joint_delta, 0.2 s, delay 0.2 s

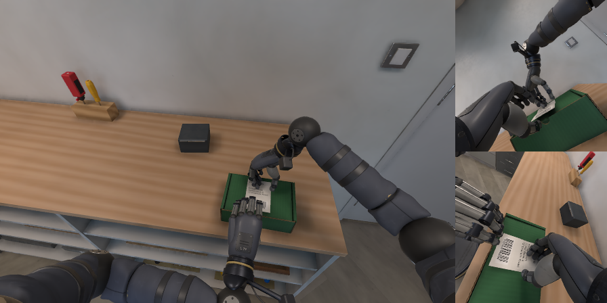R joints 56 20 -57 85 70 -84 -20, 518 -29 95, -16 -18 -97, 25 94 -22, 30, tips 15 24 125, 21 69 126, 4 68 125, -12 72 122, -28 72 109. L joints 25 21 -90 118 -67 -90 85, 412 -7 108, 82 -4 -57, -57 1 -82, 41, tips 15 -19 125, 21 -75 126, 4 -75 126, -12 -73 122, -27 -77 109. Torso joints 754. Base. Camera 127 15 618, 70 13 -70, 18 -98 0

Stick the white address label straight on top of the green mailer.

R497497495484500498494506t500500500i500501500m499512504r500499500l500500500 L509615505575515514527509t500505500i500496500m500496500r500494500l500495500 B500500500
